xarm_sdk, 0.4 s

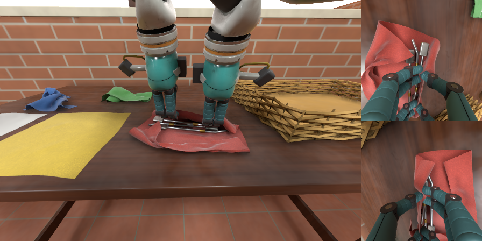R 459 -74 40, 39 -6 -92, -91 15 -39, 0, tips 0 -6 143, 12 6 144, -12 7 145. L 479 24 50, 39 -7 -92, 91 -14 39, 0, tips 0 6 143, 12 -6 145, -12 -7 145. Base. Head 0 29. Camera 192 0 178, 88 0 -48, 0 -100 0
right.set_servo_cartesian([459.3, -73.9, 40.4, -156.9, -0.1, -99.1])
right.set_gripper_position(0)
right.move_thumb(0.0, -6.2, 142.7)
right.move_index(11.5, 6.0, 144.3)
right.move_middle(-11.5, 6.7, 145.0)
left.set_servo_cartesian([478.6, 23.9, 50.3, 156.9, 0.4, 80.9])
left.set_gripper_position(0)
left.move_thumb(0.0, 6.1, 142.6)
left.move_index(11.5, -5.8, 144.5)
left.move_middle(-11.5, -7.3, 145.0)
base.move(0.0, 0.0, 0.0)
head.move(0.0, 28.7)

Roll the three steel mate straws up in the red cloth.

right.set_servo_cartesian([448.9, -72.1, 38.4, -157.5, -0.3, -99.1])
right.set_gripper_position(1)
right.move_thumb(0.0, 0.7, 139.5)
right.move_index(11.5, 1.1, 142.3)
right.move_middle(-11.5, 1.4, 143.0)
left.set_servo_cartesian([463.1, 26.9, 51.9, 158.0, 0.1, 80.9])
left.move_thumb(0.0, -0.6, 139.5)
left.move_index(11.5, -0.8, 142.4)
left.move_middle(-11.5, -2.0, 142.4)
